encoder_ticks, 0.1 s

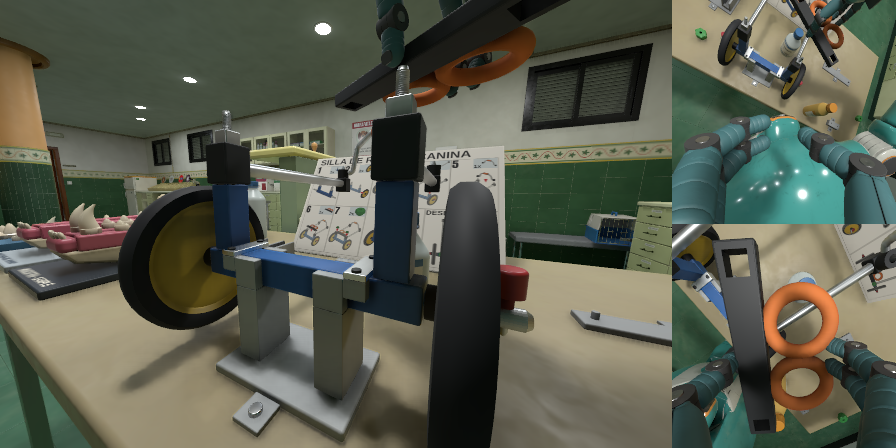R joints 124 61 -72 98 -61 105 -46, 413 -134 1192, 0 -2 -100, 41 -91 2, 83, tips 0 -52 145, 12 48 147, -12 48 146. L joints 134 65 -29 121 -45 101 13, 182 81 1335, 33 -39 -86, -22 -92 33, 26, tips 0 22 145, 12 -21 146, -12 -21 146. Torso joints 467. Base. Head -8 9. Camera 199 -13 1076, 98 -14 -15, -14 -99 0
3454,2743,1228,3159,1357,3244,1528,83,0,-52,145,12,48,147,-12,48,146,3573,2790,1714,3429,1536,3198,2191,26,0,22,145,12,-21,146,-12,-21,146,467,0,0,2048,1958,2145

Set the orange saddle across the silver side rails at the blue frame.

3452,2636,1245,3111,1339,3236,1398,68,0,-18,140,12,21,144,-12,21,143,3572,2791,1715,3430,1536,3197,2191,27,0,23,145,12,-21,146,-12,-21,146,467,0,0,2048,1958,2145
